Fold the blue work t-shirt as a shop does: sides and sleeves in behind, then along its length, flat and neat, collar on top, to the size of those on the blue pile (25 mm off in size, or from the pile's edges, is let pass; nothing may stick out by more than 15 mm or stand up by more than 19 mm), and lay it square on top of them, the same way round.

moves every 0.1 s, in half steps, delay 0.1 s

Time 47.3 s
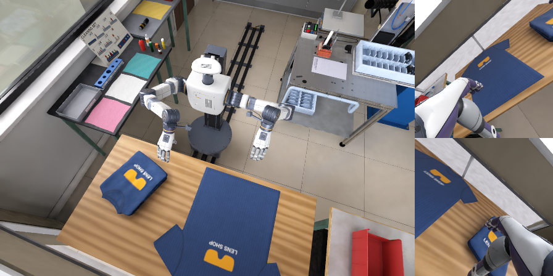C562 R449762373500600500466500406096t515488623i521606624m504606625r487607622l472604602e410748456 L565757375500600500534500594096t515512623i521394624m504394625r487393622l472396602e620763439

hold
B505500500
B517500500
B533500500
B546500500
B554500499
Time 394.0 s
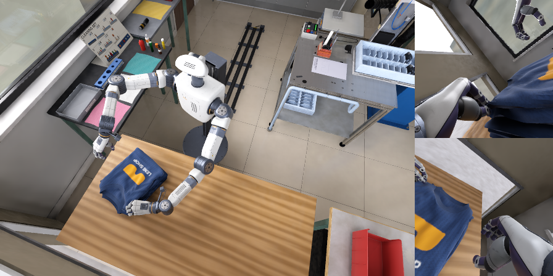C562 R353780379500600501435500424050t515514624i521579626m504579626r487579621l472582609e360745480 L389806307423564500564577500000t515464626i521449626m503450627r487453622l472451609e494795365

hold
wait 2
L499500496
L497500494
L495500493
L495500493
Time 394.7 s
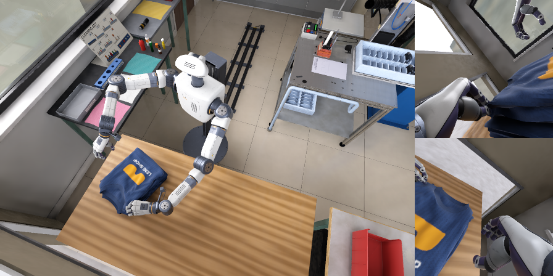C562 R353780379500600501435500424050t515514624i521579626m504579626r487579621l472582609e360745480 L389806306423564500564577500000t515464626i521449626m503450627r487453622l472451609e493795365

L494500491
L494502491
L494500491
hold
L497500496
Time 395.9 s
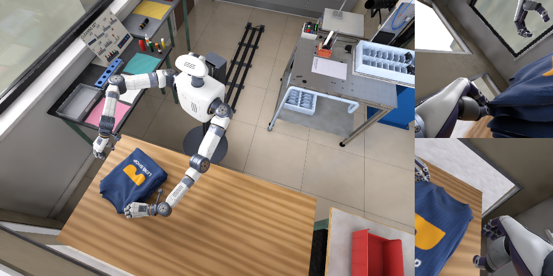C562 R353780379500600501435500424050t515514624i521579626m504579626r487579621l472582609e360745480 L387806304423564500564577500000t515464626i521449626m503450627r487453622l472451609e488789365

L496496499t501499498i500493500m501492499r500492500l499490500
L494494501t500497498i500495500m500496498l500493500
L494494501t500507498i499487499m501487499r500485501l500487500
L494494499t500503499i500493499m500495500r500494500l501495500
L494494499t500510499i500489499m500491500r501491499l500491500
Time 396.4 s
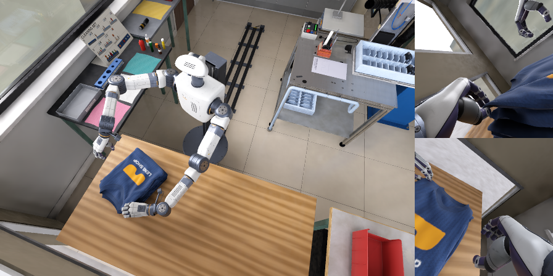C562 R353780379500600501435500424050t515514624i521579626m504579626r487579621l472582609e360745480 L386805304423564500564577500012t515466624i521440625m504439625r487440622l472439609e487788365

L496494501t500505500i500496500m500496500r500495499l500494500
L496496501t500508500i500493500m500493499r500491500l500491500
L498496498t500506501m500494500r500493500l500493500
L503496495t500506500i500495500m500494500r500494500l500494500
L513496490t500505500i500495500m500495500r500495500l500495500
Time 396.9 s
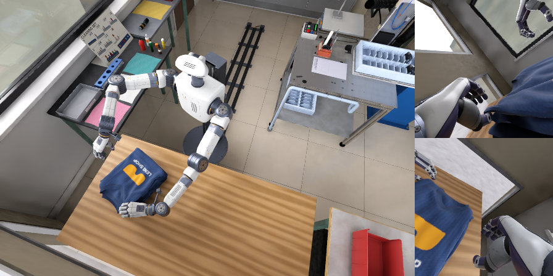C562 R353780379500600501435500424050t515514624i521579626m504579626r487579621l472582609e360745480 L385803304423564500564577500031t515476624i521430625m504430625r487430621l472428609e486785365

L522496484t500505500i500495500m500496500r500495500l500496500
L527496481t500505500i500495500m500495500r500495500l500495500
L531496481
L531496481500498500500t500505500i500496500m500496500r500496500l500496500
L530494483500496500500
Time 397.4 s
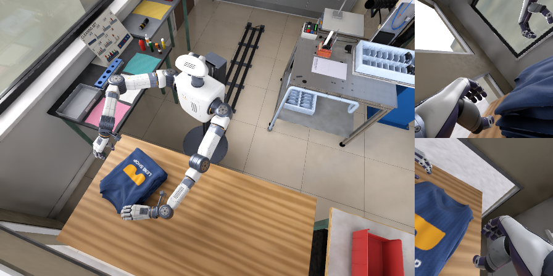C562 R353780379500600501435500424050t515514624i521579626m504579626r487579621l472582609e360745480 L391802300423564500564577500045t515483624i521423625m504423625r487423621l472421610e488784364

L526494484500494500500
L517496489
L511500492
hold
hold
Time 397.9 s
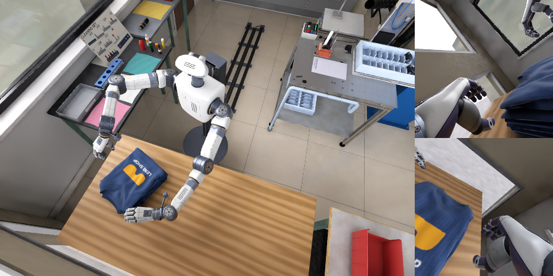C562 R353780379500600501435500424050t515514624i521579626m504579626r487579621l472582609e360745480 L396802296423564497564577502050t514486624i521421625m504421625r487420621l472419610e493787362

L500498500
hold
hold
L502498502500498498500
L505496505501496496500e530518495
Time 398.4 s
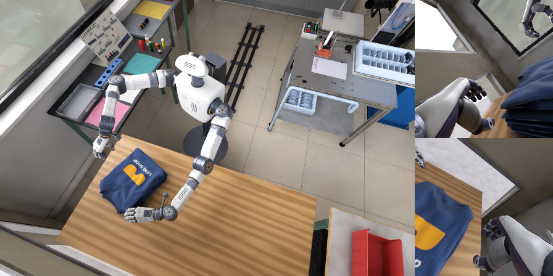C562 R353780379500600501435500424050t515514624i521579626m504579626r487579621l472582609e360745480 L396801296423564497564577502050t514486624i521421625m504421625r487420621l472419610e493787362

L508492511505492491500
L511486517508488487500
L516482522509482482500
L517478528509480478500
L519476531511478478500
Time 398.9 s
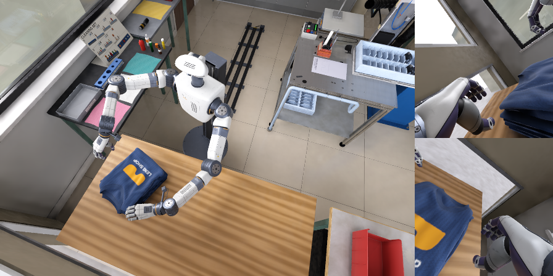C562 R352780379500600501435500424050t515514624i521579626m504579626r487579621l472582609e360745480 L399799300432573493572568513050t514486624i521421625m504421625r487420621l472419610e505793360

L517474532513478478500
L519476531513478478500
L517476530513478478500
L519476527513476478500
L519474527512476476500
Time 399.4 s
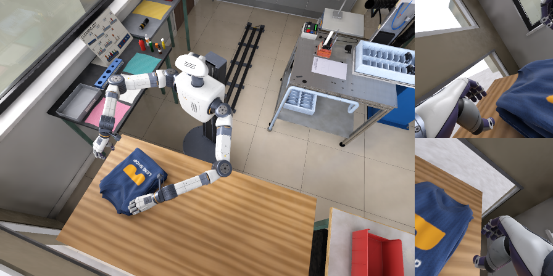C562 R353780379500600501435500424050t515514624i521579626m504579626r487579621l472582609e360745480 L404793308450586489579551534050t514486624i521421625m504421625r487420621l472419610e520784355

L519476527512476476500
L519476527512476476500e497462492
L519476527512476476500e491460493
L518476525512476476500e485458494
L517478528512478476500
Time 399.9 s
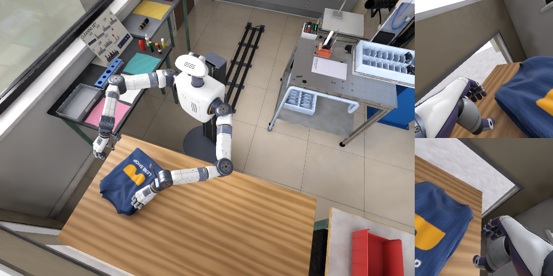C562 R353780379500600501435500424050t515514624i521579626m504579626r487579621l472582609e360745480 L410787315471595490578530555050t514486624i521421625m504421625r487420621l472419610e521774352

L517478528512478476500
L517476528512478476500
L518478525511478478500
L516480522509482480500
L511486518507486483500
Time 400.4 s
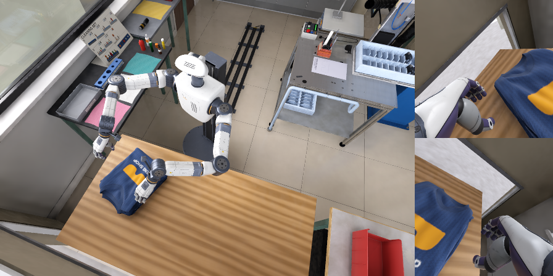C562 R352780379500600501435500424050t515514624i521579626m504579626r487579621l472582609e360745480 L416782322492600496569508572050t514486624i521421625m504421625r487420621l472419610e515765352

L508490511506490487500
L505494507505494493500
L503496504
hold
hold
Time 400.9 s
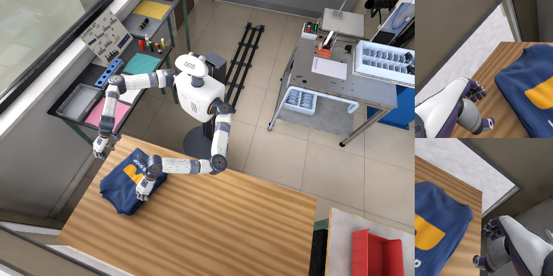C562 R353780379500600501435500424050t515514624i521579626m504579626r487579621l472582609e360745480 L418780324499600500565500576050t514486624i521421625m504421625r487420621l472419610e511761352

hold
R496500501498498500500
R494500499494496501500r500501500l500501500
R488500498490492504500
R483500495485486504500t500499500i500501500m500501500
R476502492479482505500
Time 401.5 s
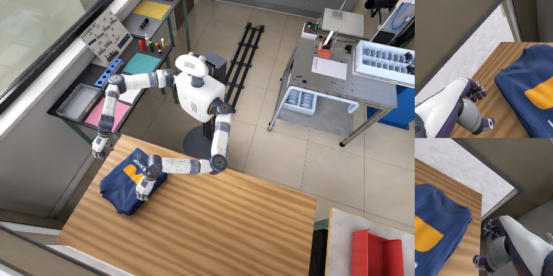C562 R351780378498600496439495421050t515514624i521579626m504579626r487580621l472582609e359746481 L418780324499600500565500576050t514486624i521421625m504421625r487420621l472419610e511761352

R472504490475478506500i500501500m500501500r501501500l500501500
R474504488473476508500i500501500
R475506486473476508500t500499500i500501500m500501500r500501500
R477508483473476508500
R477510483473476508500t500499500i500501500m500501500r500501500l500501500
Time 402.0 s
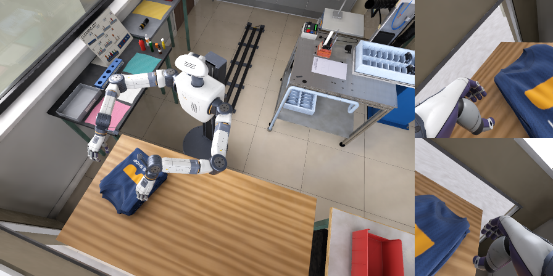C562 R344781374495596473456474414052t515513624i521581626m504581626r488581621l472583609e356753490 L418780324499600500565500576050t514486624i521421625m504421625r487420621l472419610e511761352

R479510481471476509500e495526519
R481512481471476507500t500499500i500501500m500501500r500501500
R485514480473476506500 L500500500
R484516478473476506500t500499500i500501500m500501500r500501500l500501500
R484516476471476509500t500499500
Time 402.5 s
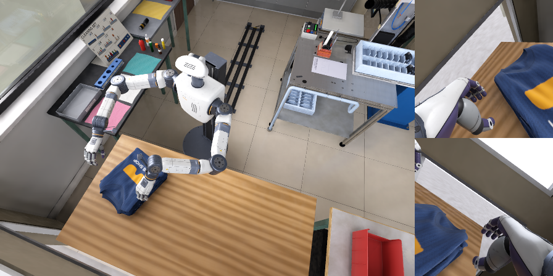C562 R340784369497587450478451416055t515512624i521582626m504582626r487582621l472584609e355761494 L418780324499600500565500576050t514486624i521421625m504421625r487420621l472419610e511762352

R484518474471476509500t500499500i500501500m500501500r500501500
R484520474471476509500t500499500
R486524474473476508500t500499500i500501500m500501500r500501500l500501500
R486526474473476510500
R488528474473478508500
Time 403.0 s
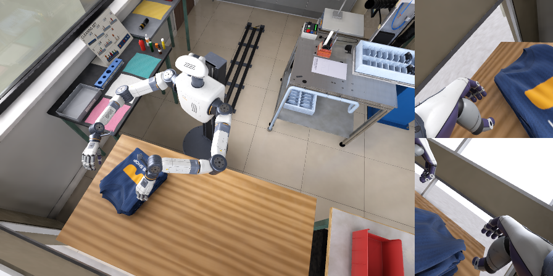C562 R336788361504572431498431428057t515511624i521583626m504583625r488583621l472586609e358779489 L418780324499600500565500576050t514486624i521421625m504421625r487420621l472419610e511762352

R496542474476480504500
R504552475482484501500
R507546481488490500500
R506532487492494501500
R503514493
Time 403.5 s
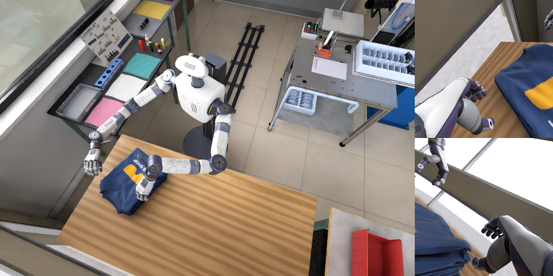C562 R336798355513560421509420441057t515511624i521583626m504583625r488584621l472586609e367795476 L417780324499600500565500576050t514486624i521421625m504421625r487420621l472419610e511762352

hold
R500500500500500500500
hold
hold
R502500498
R503502495
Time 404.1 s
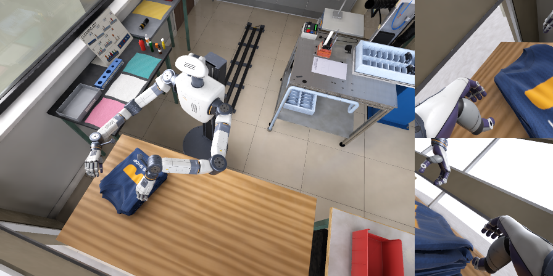C562 R336799355513559421510419442057t515511624i521583626m504583625r488584621l472586609e369796474 L418780324499600500565500576050t514486624i521421625m504421625r487420621l472419610e511762352

R506504489
R510506486
R513506482
R515506481
R513504482
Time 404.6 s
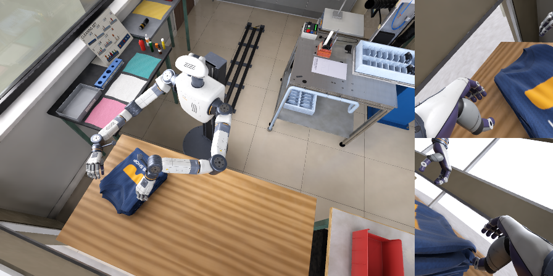C562 R339800351513559421510419442057t515511624i521583626m504583625r488584621l472586609e370796472 L418780324499600500565500576050t514486624i521421625m504421625r487420621l472419610e511762352

R513504482
R515504481
R515504481
R515502481
R513500482
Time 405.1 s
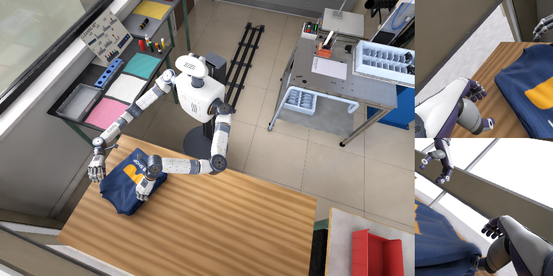C562 R342801347513559421510419442057t515511624i521583626m504583625r488584621l472586609e372796468 L418780324499600500565500576050t514486624i521421625m504421625r487420621l472419610e511762352

R513500482
R514502484
R510502488
R505500493
hold
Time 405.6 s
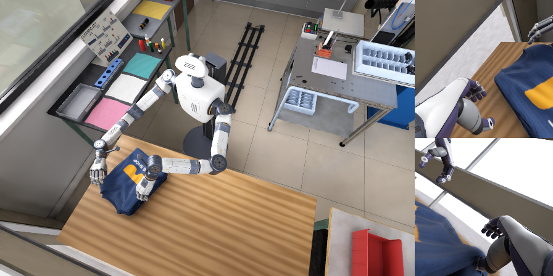C562 R345802343513559421510419442057t515511624i521583626m504583625r488584621l472586609e374796464 L418780324499600500565500576050t514486624i521421625m504421625r487420621l472419610e511762352

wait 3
Rt501504500i500499500m500499500r500494500l500493500
R500498502t501508500i500496500m500498500
Rt500502500i500499500m500499500
R500498502t500505500i500497500m500497500r500497500l500497500
R500498502t500501500i500499500m500499500
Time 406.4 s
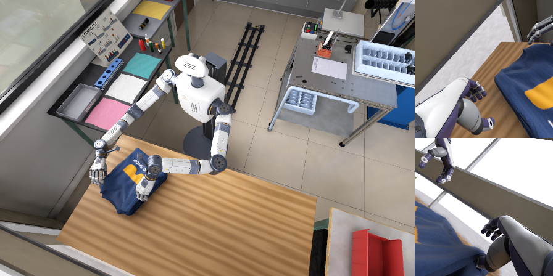C562 R345801343513559421510419442051t515516624i521581626m504582626r488578621l472579609e374796465 L418780324499600500565500576050t514486624i521421625m504421625r487420621l472419610e511762352

R501498504t500505500i500497500m500498500r500498500
Rt500502500i500495500m500495500
R500498502t500504500i500495500r500497500l500497500
R500498502i500495500m500495500
Ri500498500m500499500r500495500l500495500
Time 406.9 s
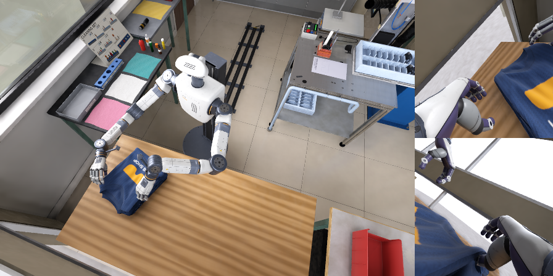C562 R346801344513559421510419442042t515519624i521576626m504576626r488575621l472577609e374797466 L418780324499600500565500576050t514486624i521421625m504421625r487420621l472419610e511762352

R498500502t500507499i500496499m500498499r500495500l500496500
R500500502t500504500i500495500m500495500r500496500l500496500
R501500504t500504500i500495500
R501500504t500503500i500496500m500496500r500497500l500497500
Ri500497500m500495500
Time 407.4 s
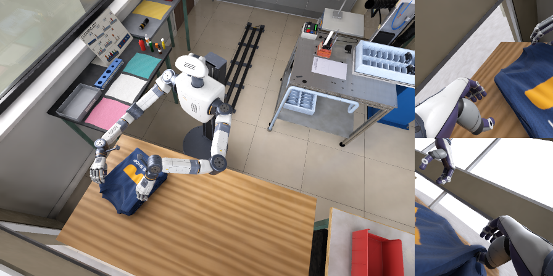C562 R346801344513559421510419442030t516525624i521569625m504571625r488569621l472571609e374797466 L418780324499600500565500576050t514486624i521421625m504421625r487420621l472419610e511762352

R500500502t500503500m500499500r500495500l500495500
R500502502t499503500i500496500m500496500r500497500l500497500
R499502504t500502500i500498500m500499500r500496500l500496500
R499502504t500507498i500496499m500497499r500496500l500496500
R499502504t500504500i500495500m500495500r500496500l500496500
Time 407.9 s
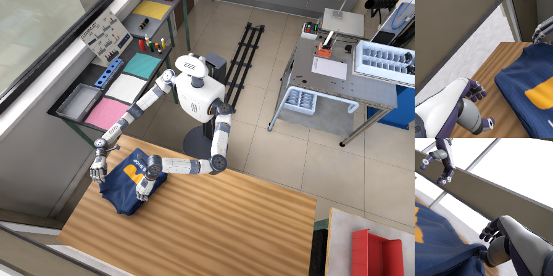C562 R346801345513559421510419442021t515529624i521564625m504566625r488564621l472566609e373797467 L418780324499600500565500576050t514486624i521421625m504421625r487420621l472419610e511762352

Rr500497500
R500502502t500501501i500497500m500496500r500496500l500496500
R501502504t500503500i500496500m500495500
R499504504t500504500i500495500m500495500r500495500l500494500
R499504504t500504500m500495500r500495500l500494500
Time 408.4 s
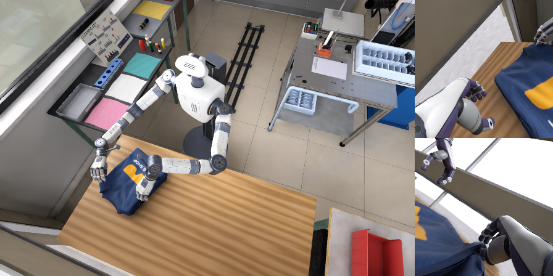C562 R346801346513559421510419442011t515534624i521559625m504560625r488558622l472560609e373798468 L418780324499600500565500576050t514486624i521421625m504421625r487420621l472419610e511762352

R500504502t500504500i500495500m500495500r500495500l500494500
Rt500504500i500495500m500495500r500495500l501494500
R500500500t500505500i500494500m500495500r500495500l501495500
Rt500506500i500493499m500494500r500495500
Rt500508499m500494499
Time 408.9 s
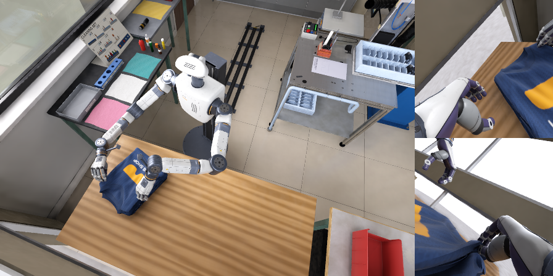C562 R345802346513559421510419442002t515537625i522554626m504553626r488550622l473551610e373799469 L418780324499600500565500576050t514486624i521421625m504421625r487420621l472419610e511762352

Rt500508498i499494498m500498499
Rt500513496i499491497m500497498
Rt501517494i498489496m500496497
Rt501518494
hold
R502498500502500500500
R504494499504500501500
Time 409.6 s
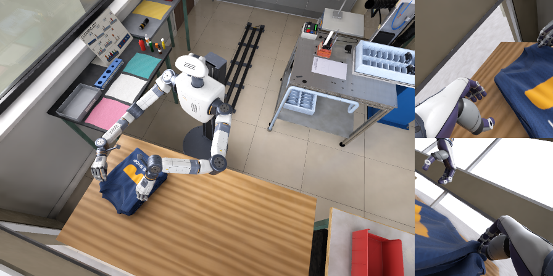C562 R345802346513559421510419442000t515537626i521552626m504551626r488547622l473549609e373799469 L418780324499600500565500576050t514486624i521421625m504421625r487420621l472419610e511762352

R504488499506498501500
R506486499508498501500
R508486499508498501500e485476506
R508484499509498503500
R508482499509498503500
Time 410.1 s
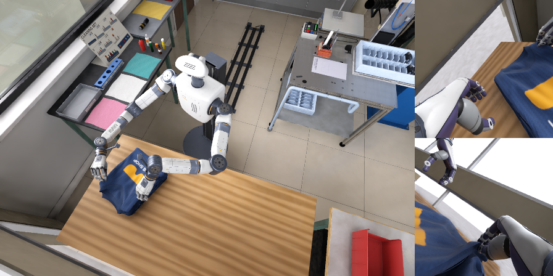C562 R347800346514564424511423437000t515537626i521552626m504551626r488547622l473549609e371795469 L418780324499600500565500576050t514486624i521421625m504421625r487420621l472419610e511762352

R508484499511498502500
R508486499511500502500
R508484499509498503500
R508484499508498501500
R508484499508498501500
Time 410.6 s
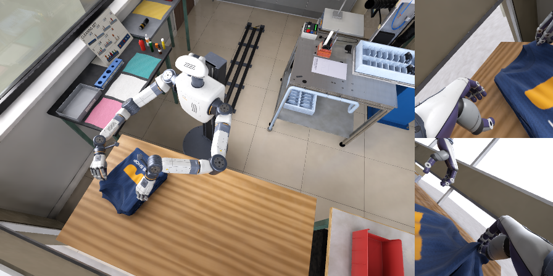C562 R349796346513570430514428431000t515537626i521552626m504551626r488547622l473549609e368789470 L418780324499600500565500576050t514486624i521421625m504421625r487420621l472419610e511762352

R508484499508500501500
R506488499508500501500
R504490499
R502496500502498502500
hold
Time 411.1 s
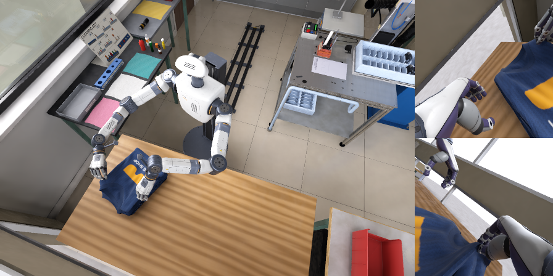C562 R350793346513574435514433427000t515537626i521552626m504551626r488547622l473549609e366784470 L418780324499600500565500576050t514486624i521421625m504421625r487420621l472419610e511762352

hold
hold
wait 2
R500498500498498498500
R500498502493496497500
R500498502489494496500
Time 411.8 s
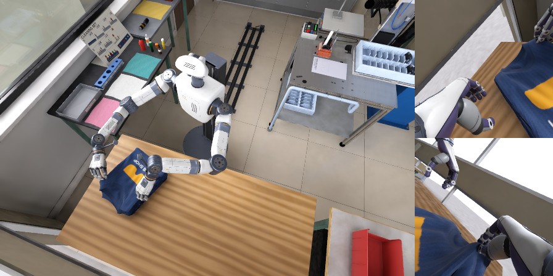C562 R351792346514574434516433428000t515537626i521552626m504551626r488547622l473549609e366784469 L418780324499600500565500576050t514486624i521421625m504421625r487420621l472419610e511762352

R501496504485492496500
R503496504483490497500
R503496504483490495500
R502496502483490495500
R502494502483490495500
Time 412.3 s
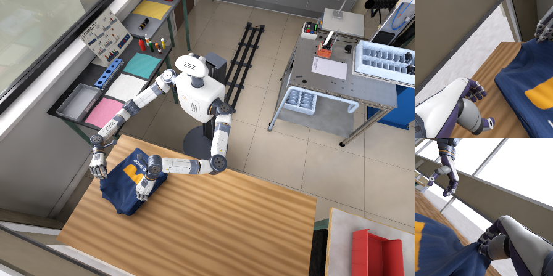C562 R351791347522564426518423439000t515537626i521552626m504551626r488547622l473549609e369789468 L418780324499600500565500576050t514486624i521421625m504421625r487420621l472419610e511762352

R502496502487492496500
R502500502491494497500
hold
hold
R500498500
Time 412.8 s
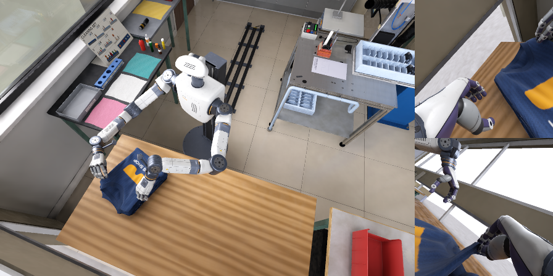C562 R352790347528557422519418447000t515537626i521552626m504551626r488547622l473549609e372791465 L418780324499600500565500576050t514486624i521421625m504421625r487420621l472419610e511762352

hold
hold
hold
R500500498504502501500
R500500498509504503500
R499500496515504506500
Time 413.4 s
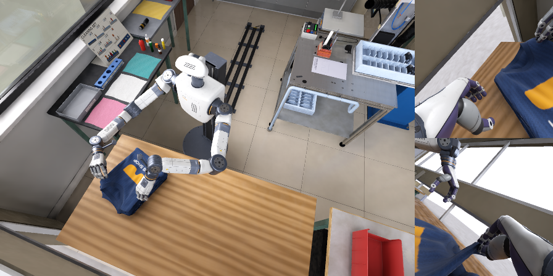C562 R352790346527558423519419445000t515537626i521552626m504551626r488547622l473549609e372791465 L417780324499600500565500576050t514486624i521421625m504421625r487420621l472419610e511762352

R497500494519506507500
R499500492519506507500
R499500494519506505500
R499500494517506505500
R497498496515504504500
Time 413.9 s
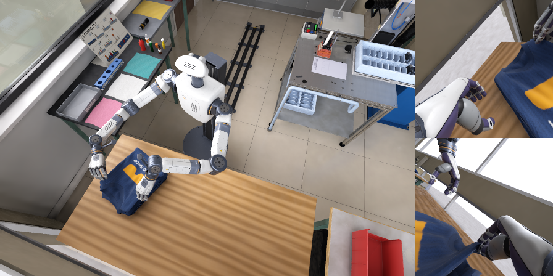C562 R351791345520571433520430432000t515537626i521552626m504551626r488547622l473549609e369786466 L418780324499600500565500576050t514486624i521421625m504421625r487420621l472419610e511762352

R500500498509502503500
hold
hold
hold
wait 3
R498502498
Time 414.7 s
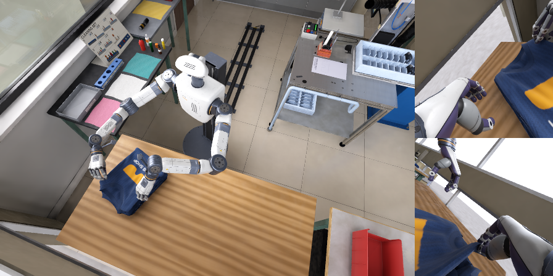C562 R351791345518575436520434428000t515537626i521552626m504551626r488547622l473549609e368783465 L418780324499600500565500576050t514486624i521421625m504421625r487420621l472419610e511762352

R496506499498502500500
R496508499
R494512499498504500500
R491514497498504498500
R489518498498504498500
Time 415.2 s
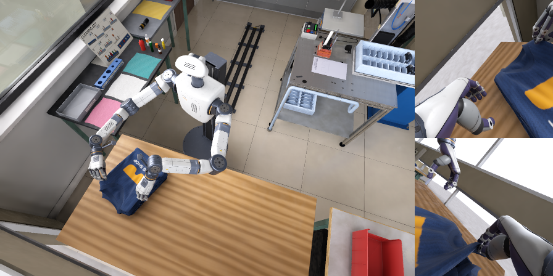C562 R350793345516574435519433428000t515537626i521552626m504551626r488547622l473549609e369784465 L418780324499600500565500576050t514486624i521421625m504421625r487420621l472419610e511762352

R489520498496506499500e500510502
R491524497496506499500
R491526497496508501500
R491526495496508499500
R493526495496508499500
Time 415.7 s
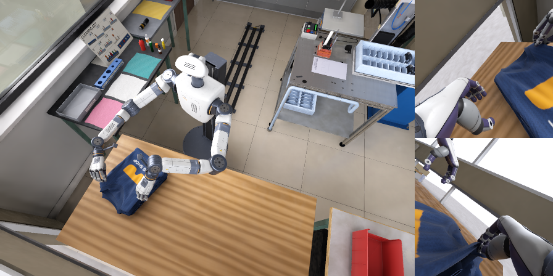C562 R347799344513571431514430430000t515537626i521552626m504551626r488547622l473549609e370788466 L418780324499600500565500576050t514486624i521421625m504421625r487420621l472419610e511762352

R495526495496506499500
R499524494
R499522494
R501524494
R501520494
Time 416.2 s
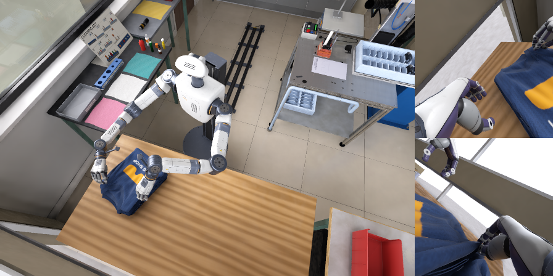C562 R346804342512570429511428431000t515537626i521552626m504551626r488547622l473549609e372791465 L418780324499600500565500576050t514486624i521421625m504421625r487420621l472419610e511762352

R503518493
R505516493
R505516491
R507510491
R511506490
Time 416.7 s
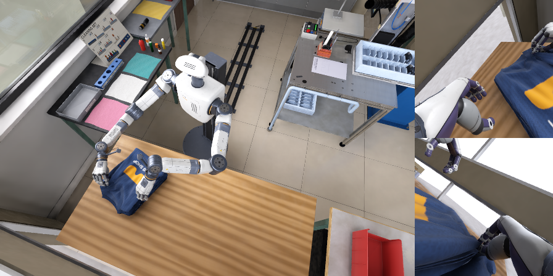C562 R347809341512570429511428431000t515537626i521552626m504551626r488547622l473549609e374793462 L418780324499600500565500576050t514486624i521421625m504421625r487420621l472419610e511762352

R511504490
R512504488
R512502488
R514502486
R514500488
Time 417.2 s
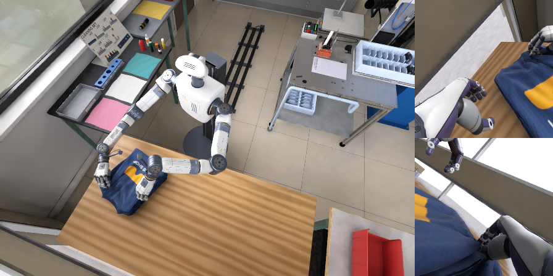C562 R350809338512570430511429431000t515537626i521552626m504551626r488547622l473549609e376793460 L418780324499600500565500576050t514486624i521421625m504421625r487420621l472419610e511762352

R514500488
R513500490
R511502490
R509500493
R507500495
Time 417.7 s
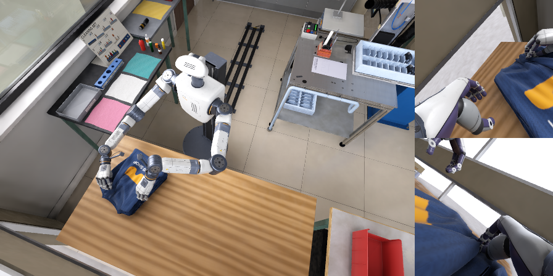C562 R353809335512570430511429431000t515537626i521552626m504551626r488547622l473549609e377793458 L418780324499600500565500576050t514486624i521421625m504421625r487420621l472419610e511762352

hold
hold
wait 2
R502494500
R504488499
R502480502
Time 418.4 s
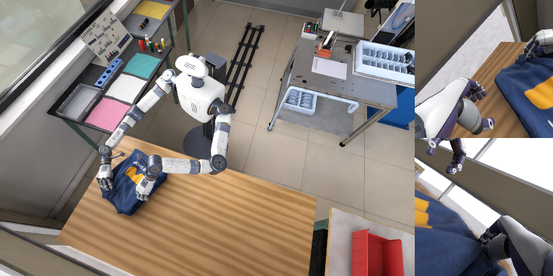C562 R354808335512570430511429431000t515537626i521552626m504551626r488547622l473549609e377793458 L418780324499600500565500576050t514486624i521421625m504421625r487420621l472419610e511762352

R503476504e484488513
R501472506500498502500
R501474508502496502500
R500476510504496499500
R498476511504496499500
